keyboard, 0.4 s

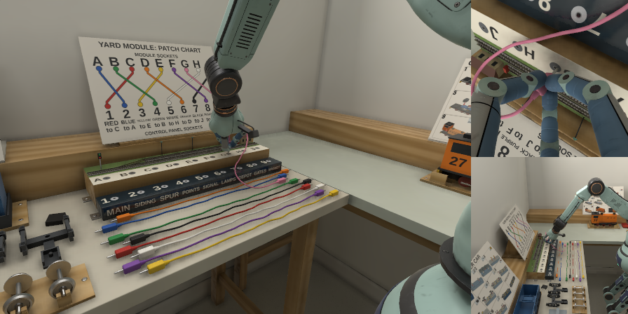R -12 234 782, 6 80 59, -92 27 -28, 4, tips 0 -12 146, 3 1 143, -12 7 146. Base. Camera 326, 1 33 94, 100 -4 0

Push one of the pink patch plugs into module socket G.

> f3 x4 thumb 0 2 -1 index -4 -2 -3 middle 3 -1 -1
